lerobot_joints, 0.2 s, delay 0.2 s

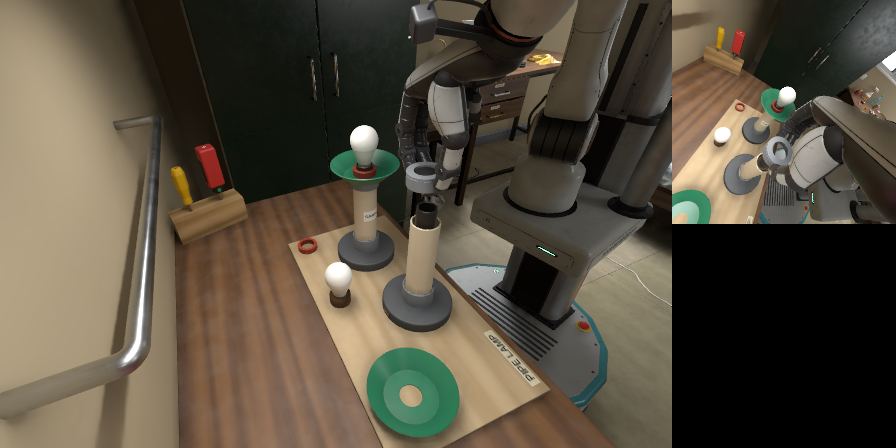R joints -19 12 83 -81 136 73, 536 39 315, 1 1 -100, -32 -95 -1, 48, tips 21 31 176, 34 101 178, 8 99 177, -14 61 80, -31 60 72. Torso joints 404. Base. Camera 889 346 555, -42 -69 -59, -83 56 -6
{"j1.pos": -18.9, "j2.pos": 11.8, "j3.pos": 83.0, "j4.pos": -80.7, "j5.pos": 135.7, "j6.pos": 73.5, "grip.pos": 35, "thumb_x.pos": 21.2, "thumb_y.pos": 31.0, "thumb_z.pos": 176.3, "index_x.pos": 34.2, "index_y.pos": 101.5, "index_z.pos": 178.4, "middle_x.pos": 8.4, "middle_y.pos": 98.7, "middle_z.pos": 177.0, "ring_x.pos": -14.1, "ring_y.pos": 60.9, "ring_z.pos": 79.7, "little_x.pos": -31.3, "little_y.pos": 59.6, "little_z.pos": 72.1, "t1.pos": 403.8, "forward.pos": 0.0, "left.pos": 0.0, "turn_left.pos": 0.0}

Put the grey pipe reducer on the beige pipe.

{"j1.pos": -19.3, "j2.pos": 11.2, "j3.pos": 83.7, "j4.pos": -81.7, "j5.pos": 136.9, "j6.pos": 72.1, "grip.pos": 24, "thumb_x.pos": 25.3, "thumb_y.pos": 67.0, "thumb_z.pos": 166.3, "index_x.pos": 31.2, "index_y.pos": 80.0, "index_z.pos": 173.3, "middle_x.pos": 8.4, "middle_y.pos": 83.8, "middle_z.pos": 172.1, "ring_x.pos": -14.3, "ring_y.pos": 61.2, "ring_z.pos": 79.5, "little_x.pos": -30.8, "little_y.pos": 59.5, "little_z.pos": 72.0, "t1.pos": 403.8, "forward.pos": 0.0, "left.pos": 0.1, "turn_left.pos": 0.0}
